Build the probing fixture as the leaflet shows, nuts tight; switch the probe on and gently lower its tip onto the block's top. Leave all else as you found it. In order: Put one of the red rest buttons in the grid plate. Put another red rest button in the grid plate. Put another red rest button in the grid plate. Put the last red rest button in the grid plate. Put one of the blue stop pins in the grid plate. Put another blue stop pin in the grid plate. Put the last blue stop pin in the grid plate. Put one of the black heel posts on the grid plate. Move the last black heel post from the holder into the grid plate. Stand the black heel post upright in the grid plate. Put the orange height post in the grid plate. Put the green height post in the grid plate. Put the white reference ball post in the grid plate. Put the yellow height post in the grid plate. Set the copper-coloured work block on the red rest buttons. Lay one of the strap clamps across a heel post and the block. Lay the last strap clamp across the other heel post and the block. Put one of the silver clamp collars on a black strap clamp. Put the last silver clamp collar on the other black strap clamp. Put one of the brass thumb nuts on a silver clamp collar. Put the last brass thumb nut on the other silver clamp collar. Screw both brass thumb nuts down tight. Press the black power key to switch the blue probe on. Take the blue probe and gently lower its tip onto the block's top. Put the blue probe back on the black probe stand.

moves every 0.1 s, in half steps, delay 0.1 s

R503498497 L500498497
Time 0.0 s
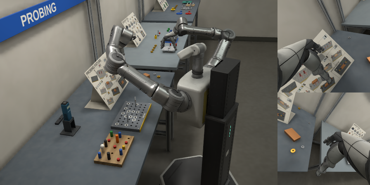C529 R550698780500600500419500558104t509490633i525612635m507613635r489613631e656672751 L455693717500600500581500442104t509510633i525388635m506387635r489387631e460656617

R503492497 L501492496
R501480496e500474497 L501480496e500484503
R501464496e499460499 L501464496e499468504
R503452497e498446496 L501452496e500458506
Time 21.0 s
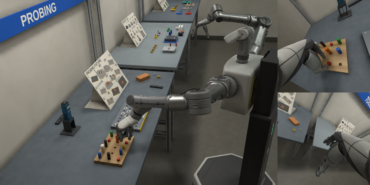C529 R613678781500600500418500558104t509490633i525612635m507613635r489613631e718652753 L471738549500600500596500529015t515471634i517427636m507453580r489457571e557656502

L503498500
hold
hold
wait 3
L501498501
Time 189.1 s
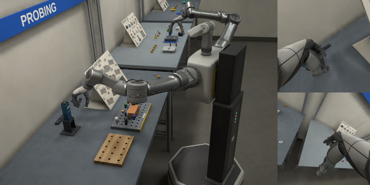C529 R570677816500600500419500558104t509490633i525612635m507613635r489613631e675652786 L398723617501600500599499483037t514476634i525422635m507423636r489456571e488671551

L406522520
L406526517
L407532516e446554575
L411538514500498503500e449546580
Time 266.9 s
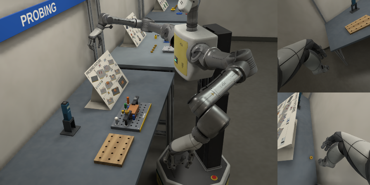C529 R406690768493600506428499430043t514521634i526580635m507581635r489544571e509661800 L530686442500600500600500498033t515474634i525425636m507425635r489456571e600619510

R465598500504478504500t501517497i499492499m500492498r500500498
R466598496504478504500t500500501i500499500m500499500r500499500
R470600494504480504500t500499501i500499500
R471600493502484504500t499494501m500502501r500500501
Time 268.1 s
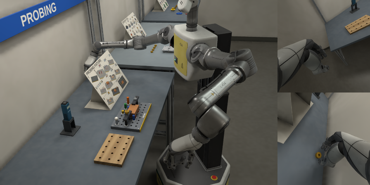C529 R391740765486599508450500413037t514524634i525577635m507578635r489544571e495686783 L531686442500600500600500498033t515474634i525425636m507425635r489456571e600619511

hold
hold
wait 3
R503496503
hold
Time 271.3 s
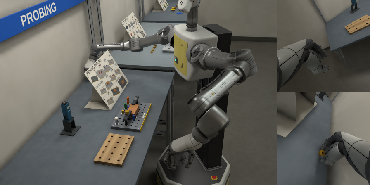C529 R390747765490599504457500410019t516533634i526569635m507568635r489544566e488686776 L531686442500600500600500498033t515474634i525425636m507425635r489456571e600619511

Rt501512497r500501497
Rt501512497r500501497
Rt501512497r500501497
Rt501512496r500501497
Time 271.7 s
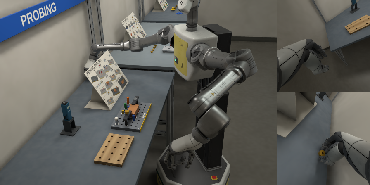C529 R390747765490599504457500410019t516533634i526569635m507568635r489545563e488686776 L531686442500600500600500498033t515474634i525425636m507425635r489456571e600619511

R503496500t501512496
R503486500500502500500t501512496r500501499
R504470504500504500500t501512497r500501499
R509450508499510499500t501512497
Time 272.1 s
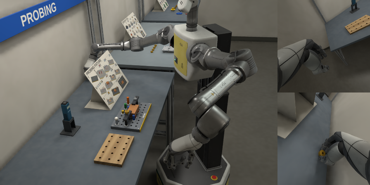C529 R390744765490599505455500411019t516533633i526569635m507568635r489546561e489686778 L530686442500600500600500498033t515474634i525425636m507425635r489456571e600619511

R513436512497518497500t501512497e523472537
R519436517496526496500t501512497
R524442521496532496500t501512497
R528452526496534496500t501512497
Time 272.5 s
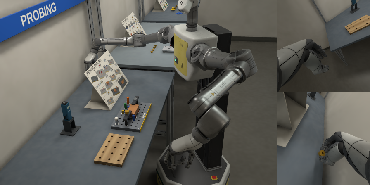C529 R394731769494600504439500421019t516533634i526569635m507568635r489546560e497680788 L531686442500600500600500498033t515474634i525425636m507425635r489456571e600619511

R534460525494534495500t501512497
R539466525494534495500t501512497
R546470523496534496500t501513497
R559476521496530496500t501513496
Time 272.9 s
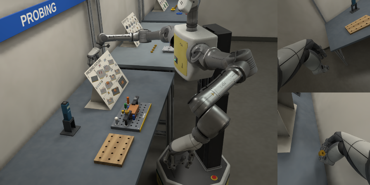C529 R402723774498600502420500439019t516533634i526569635m507568635r489546560e509675797 L530686442500600500600500498033t515474634i525425636m507425635r489456571e600619510

R567484518496524496500t501513496
R559490513497514497500t501512496
R544496505499506499500t501512497
R523498502t501512497
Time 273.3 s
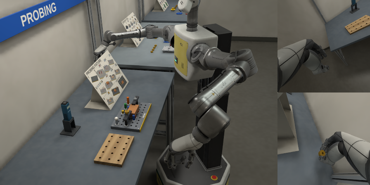C529 R415721776499600500414500450019t516533634i526569635m507568635r489546560e522670804 L531686442500600500600500498033t515474634i525425636m507425635r489456571e600619510

Rt501512497
Rt501512497
Rt501512497
Rt501513497
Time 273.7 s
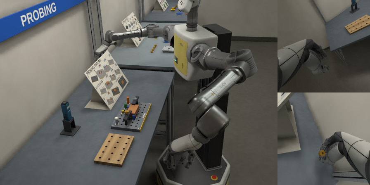C529 R415721776500600500414500450019t516533634i526569635m507568635r489546560e522670804 L530686442500600500600500498033t515474634i525425636m507425635r489456571e600619510

Rt501513497
Rt501513496
Rt501512496
Rt501512496
Rt501512496 B499505496
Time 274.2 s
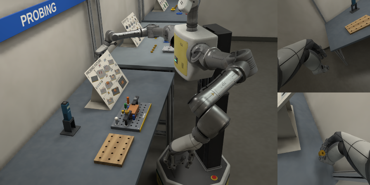C529 R415721776500600500414500450019t516533634i526569635m507568635r489546560e522670804 L531686442500600500600500498033t515474634i525425636m507425635r489456571e600619510

Rt501512497 B497513489
Rt501512497 B494521481
Rt501512497 B492530473
Rt501513497 B490538466
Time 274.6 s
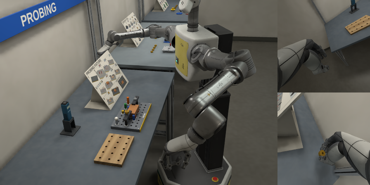C529 R423722778500600500412500453019t516533634i526569635m507568635r489546560e535670800 L524685439500600500600500494033t515474634i525425636m507425635r489456571e596619502

Rt501513497 B488545459
Rt501512497 B487551454
Rt501512496 B486557448
B486561445
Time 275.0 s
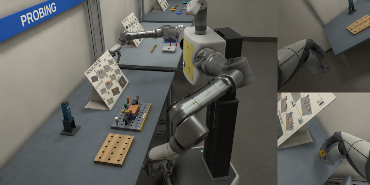C529 R450721779500600500406500465019t516533634i526569635m507568635r489546560e565670786 L506686430500600500598500481033t515474634i525425636m507425635r489456571e584619482

B485565442
R503496497 B485566441
B484567440
B484566441
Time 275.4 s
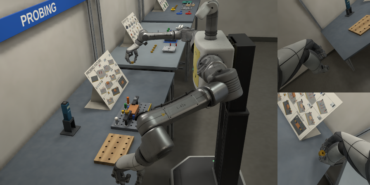C529 R486721775500600500401500483019t516533634i526569635m507568635r489546560e600670761 L478686421500600500593500464033t515474634i525425636m507425635r489456571e564619459

B485564442
B486561445
B487556449
B488551453
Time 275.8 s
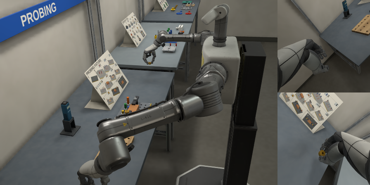C529 R519721765500600500400500500019t516533634i526569635m507568635r489546560e629670732 L450686418500600500585500448033t515474634i525425636m507425635r489456571e542619441

B489544460
B490538466
B492529473
B494520481
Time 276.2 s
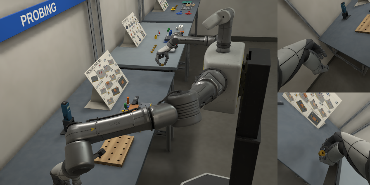C529 R540721755500600500401500512019t516533634i526569635m507568635r489546560e644670712 L431686419500600500579500438033t515474634i525425636m507425635r489456571e527619431

B497512489
hold
hold
hold
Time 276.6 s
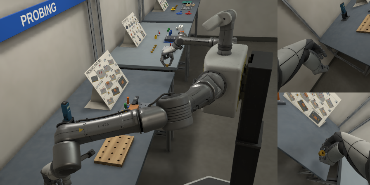C529 R545721753500600500401500515019t516533634i526569635m507568635r489546560e646670708 L427686419500600500577500436033t515474634i525425636m507425635r489456571e524619430

hold
R503496497
hold
hold
